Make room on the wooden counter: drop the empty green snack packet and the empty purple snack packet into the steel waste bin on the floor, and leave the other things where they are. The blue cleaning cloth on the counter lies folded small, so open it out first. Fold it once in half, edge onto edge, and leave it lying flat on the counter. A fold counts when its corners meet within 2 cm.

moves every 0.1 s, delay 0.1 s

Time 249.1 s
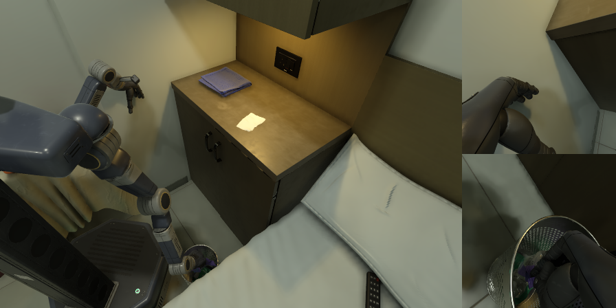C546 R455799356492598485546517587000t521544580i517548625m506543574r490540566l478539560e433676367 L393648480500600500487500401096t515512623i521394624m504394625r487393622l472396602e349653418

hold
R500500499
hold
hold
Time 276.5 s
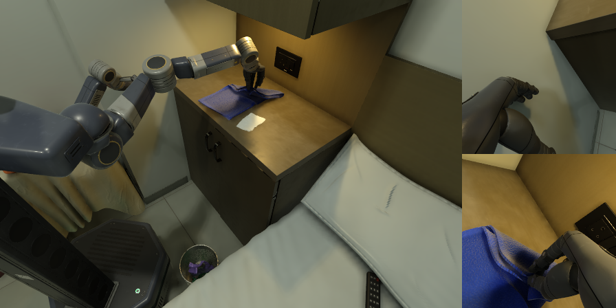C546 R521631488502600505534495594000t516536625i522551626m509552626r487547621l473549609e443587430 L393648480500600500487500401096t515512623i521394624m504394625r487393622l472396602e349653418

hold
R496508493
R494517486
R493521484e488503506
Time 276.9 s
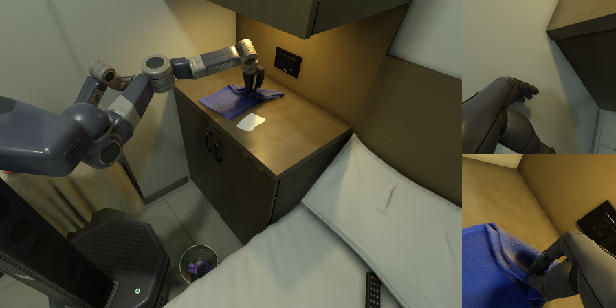C546 R520635485502600505534495594000t516536625i522551626m509552626r487547621l473549609e440588431 L393648480500600500487500401096t515512623i521394624m504394625r487393622l472396602e349653418

R493519486t504538480
R495512491t502528487i498486493m496494495r500505501l498505501
Rt500506497i499503499m496506499r500511501l498514501
Rt499490499i499515500m497514499r499520501l499521501
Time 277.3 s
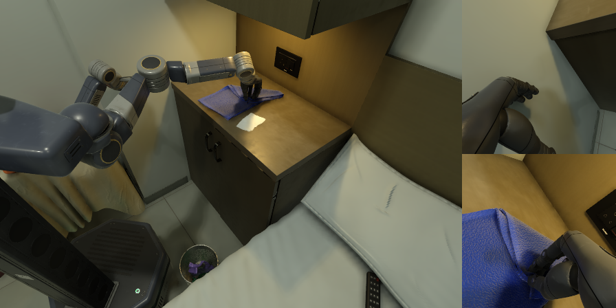C546 R518640481502600505534495594001t516537624i523553626m506554626r487552622l471554610e437589433 L393648480500600500487500401096t515512623i521394624m504394625r487393622l472396602e348653418

Rt499486500i498517499m498513499r500514500l500515500
Rt499484501i498517499m499515500r501508499l501507499
Rt500493500i499508499m499507500r501506499l501504499
Rt500499500i500502500l501503499
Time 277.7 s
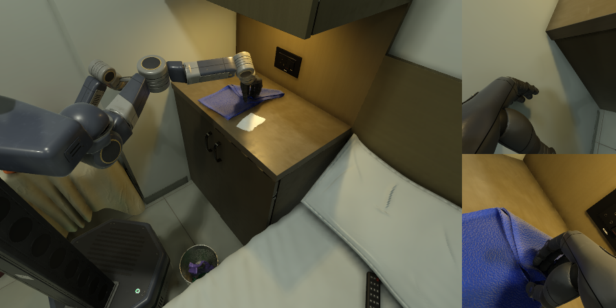C546 R518640481502600505534495594032t515523624i520571625m504570625r488566621l472569610e437589433 L393648480500600500487500401096t515512623i521394624m504394625r487393622l472396602e348653418

R498497499500499499500t500501500r500504500l501503500
R498487500500497499500
R498477500500495499500l500501500
R499479500501490497500
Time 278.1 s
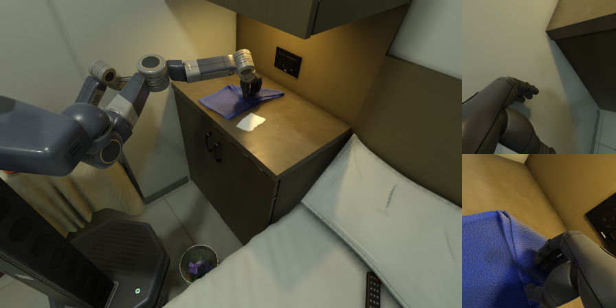C546 R518636482503600505530495595031t515524624i521570625m504570625r488570621l472572610e438587432 L393648480500600500487500401096t515512623i521394624m504394625r487393622l472396602e348653418

R499487501501486496500
R499492502501484496500
R498494502501484496500r500501500
R498495502501484495500e513498493
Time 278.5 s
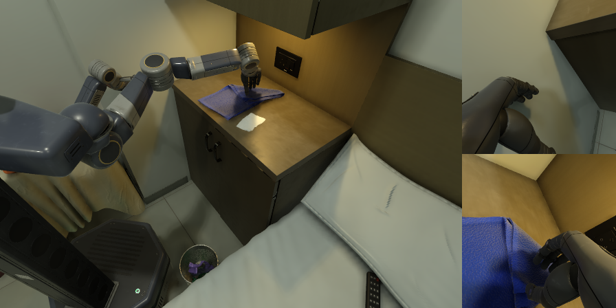C546 R518632483507599507507492599031t515524624i521570625m504570625r488570621l472573609e443586430 L394648480500600500487500401096t515512623i521394624m504394625r487393622l472396602e348653418

R498495501501484495500e514497492
R498495501501484496500
R498496501501484496500
R498497502501484496500
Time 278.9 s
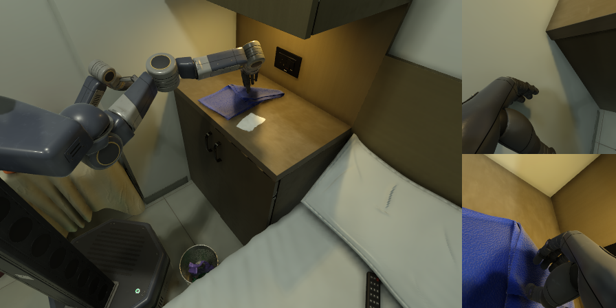C546 R518630484512599511482491598031t515524624i521570625m504570625r488571621l472573609e449585426 L393648480500600500487500401096t515512623i521394624m504394625r487393622l472396602e349653418

R498496502501484496500
R498496501501484496500
R498497500501485496500
R498498500501491497500
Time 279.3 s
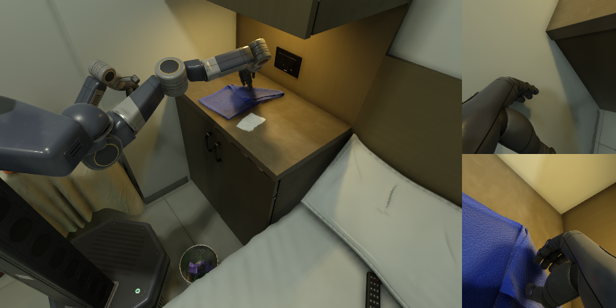C546 R518629485515598515458492591031t515524624i521570625m504570625r488571621l472573609e456587422 L393648480500600500487500401096t515512623i521394624m504394625r487393622l472396602e349653418

hold
hold
R499499499500500500500
hold
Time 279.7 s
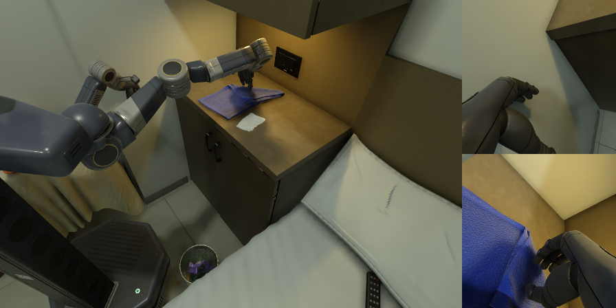C546 R518629485516597516456492589031t515524624i521570625m504570625r488571621l472573609e457587421 L393648480500600500487500401096t515512623i521394624m504394625r487393622l472396602e348653418

R499499498
hold
R498499499500501500500i500501500r500499500l500499500
R498501497500507502500t500505499i500498500m500499500
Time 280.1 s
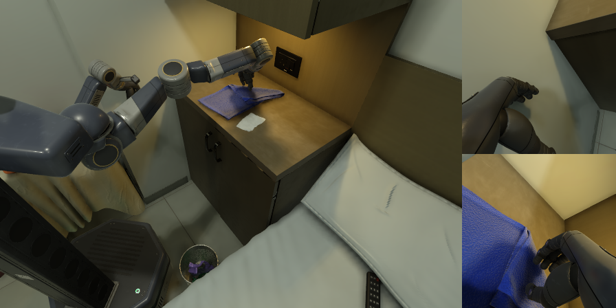C546 R518629485515597516457492590031t515524624i521570625m504570625r488571621l472572609e457587422 L393648480500600500487500401096t515512623i521394624m504394625r487393622l472396602e349653418

R499504494499513504500t500501500r500498500
R498505493499515505500t501507499i500497500l500499500
R498505493499515505500t500500501m500498500r500498500l500498500e486498509
R498505493499515505500t501506499i500497500e486498508
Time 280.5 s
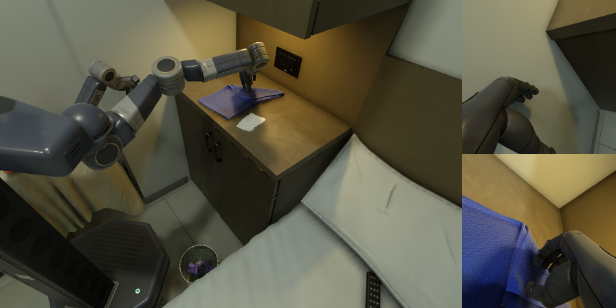C546 R517631483511599512477491597024t515529624i521568625m504569625r488569621l472571609e450586426 L393648480500600500487500401096t515512623i521394624m504394625r487393622l472396602e348653418

R498505494499516504500t500498500i500499500m500498500r500498500l500498500e486497508
R499505494499516504500t500504499i500498500e487499507
R499505493499515505500t499497500i500501500m500501500l500499500
R499505493499515505500t500504500i500498500m500499500
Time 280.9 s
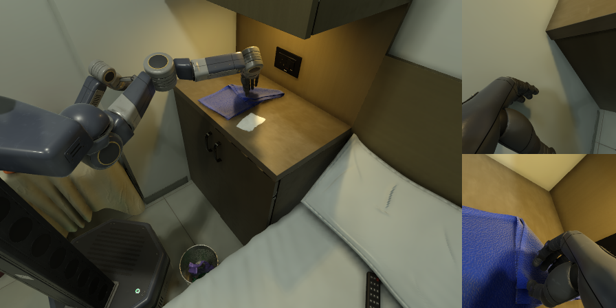C546 R517634480506599509501491600021t515530623i521566625m504567625r488567621l472569609e444585429 L393648480500600500487500401096t515512623i521394624m504394625r487393622l472396602e349653418

R498506493499515504500t500498501i500499500m500498500r500499500l500499500
R498509495499513503500t501505499i500497499m500498500
R498511496500509503500t500498500i500501500
R499512497500505502500
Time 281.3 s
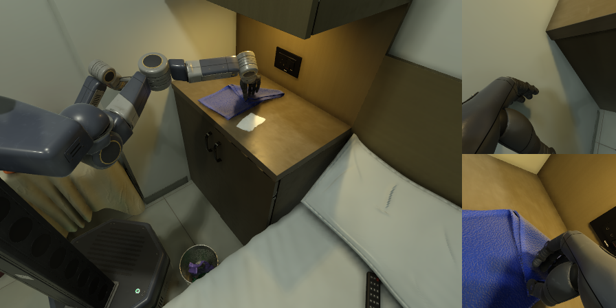C546 R517638478502600507521493598018t516532623i521564625m504566625r488566621l472568609e439587432 L393648480500600500487500401096t515512623i521394624m504394625r487393622l472396602e349653418

R499511498t499497501i500501501
R499506499
Rt500503500i500499500m500499500r500495500l501495500
Rt501510498i500495499m500497500r500494500l501494500
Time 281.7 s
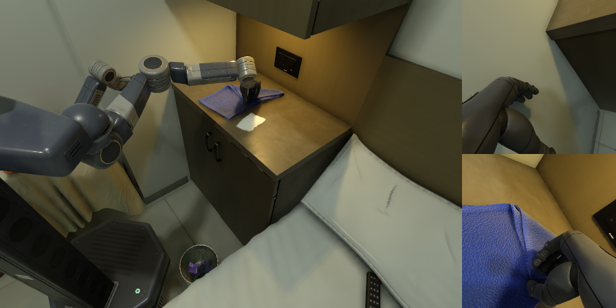C546 R517641478501600507522493597021t515529624i521565625m504565625r488565621l472567609e439588432 L393648480500600500487500401096t515512623i521394624m504394625r487393622l472396602e349653418

Rt502517495i500492498m500495499
Rt503526490i499486496m501492498r500497500l500497500
Rt503528486i499483493m501491496r500498500l500497500
R499499499t503523488i499484494m501492497r500497500
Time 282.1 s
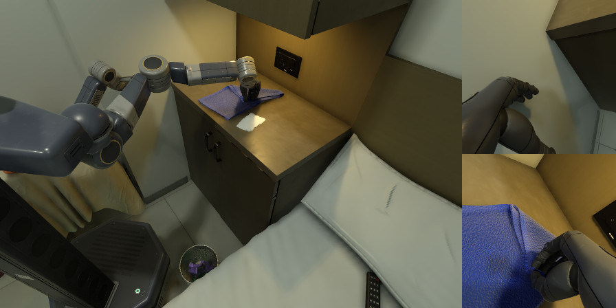C546 R517642478501600507522493597001t516544620i520560624m504559623r488560621l473562609e439589432 L393648480500600500487500401096t515512623i521394624m504394625r487393622l472396602e349653418

Rt503522488i500483493l500497500
Rt503522488i500482493m500493498r500498500
Rt503523488r500498500l500498500
R499497500i498481493m500493498r500498500l500498500
R501488504t503523487m500492497r500498500
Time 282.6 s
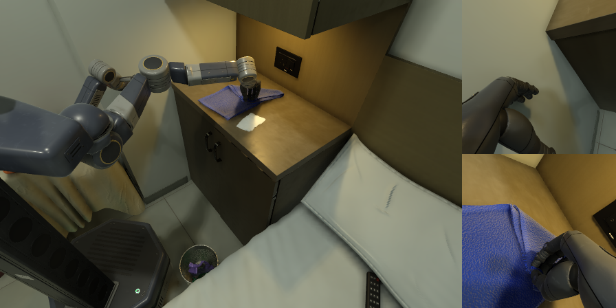C546 R517641478501600507522493597000t516545620i521561625m504557624r488556621l473558609e439588432 L393648480500600500487500401096t515512623i521394624m504394625r487393622l472396602e349653418

R503479509t503524487i499480492r500498500l500498500
R504474511i500479492r500498500e509491493
R504474511
R502483506t503524487m500492497l500499500
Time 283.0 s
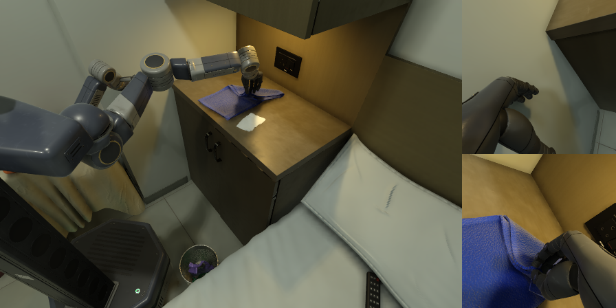C546 R519632483501600506522493597000t516545620i520561625m504556623r488554621l472556609e443585429 L393648480500600500487500401096t515512623i521394624m504394625r487393622l472396602e349653418

Rt504525486i500478491r500499500l500499500
hold
Rt504526486m501492497r500499500l500499500
Rr500499500
R499496505504502498500i500477491l500499500
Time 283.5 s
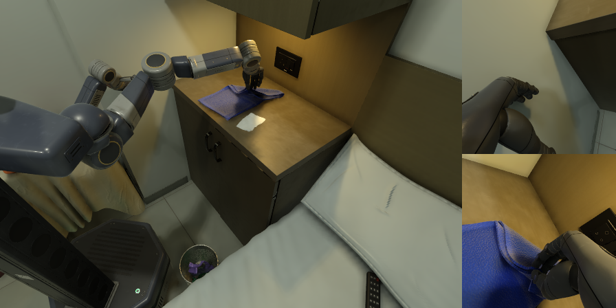C546 R519630483501600507522493597000t516546621i520561626m504555624r488553621l472555609e443585429 L393648480500600500487500401096t515512623i521394624m504394625r487393622l472396602e349653418

R500491515510505495500r500499500
R499487521514506493500m501491496l500499500
R499487523516507493500t504526486r500498500l500499500
R500489524516507493500
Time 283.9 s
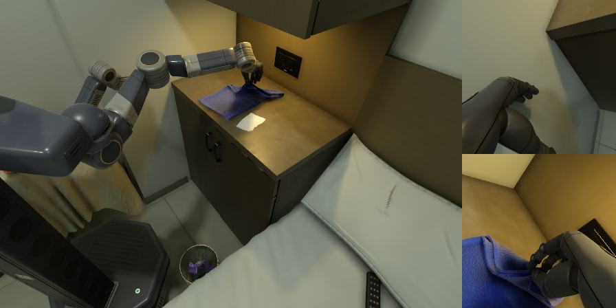C546 R520626492511596525529473592000t516547621i528554625m504556625r488552621l472554609e436584432 L393648480500600500487500401096t515512623i521394624m504394625r487393622l472396602e349653418

R501492525516507493500i492484493m500490496l500499500e486501505
R501496526516508493500i492483492m500489495l500499500e488505506
R502500527516508493500t504525485i493482492r500499500e490511506
R502506530516507493500i496480491l500499500e495518506
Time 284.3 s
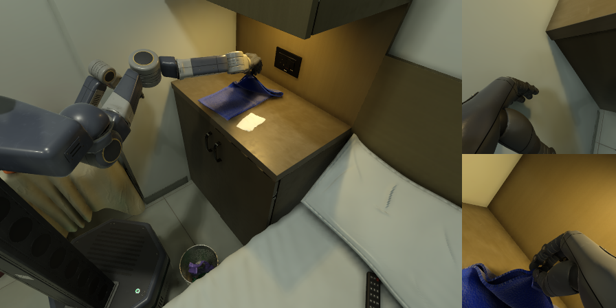C546 R521624505524586545535449579000t514549621i522556625m503556625r488550621l472553609e430586434 L393648480500600500487500401096t515512623i521394624m504394625r487393622l472396602e349653418

R503512533516507493500e498524505
R504517534515507493500e502532504
R504521534514507493500e507539502
R504525531511505495500t505525485m501488494e515541498 Le500500500
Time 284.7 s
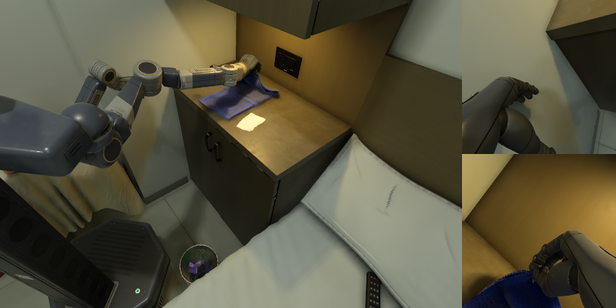C546 R523631521537571559536430561000t514549621i524556625m503556626r488550621l472552609e431599436 L393648480500600500487500401096t515512623i521394624m504394625r487393622l472396602e349653418

R503528527507503497500e522539493
R502524520t505522487i496482492m501489495r500501500l500501500
R500512509t503507496i497492496m501497497r499507501l499506500
Rt501487502i498505499m501506499r500514501l500511500
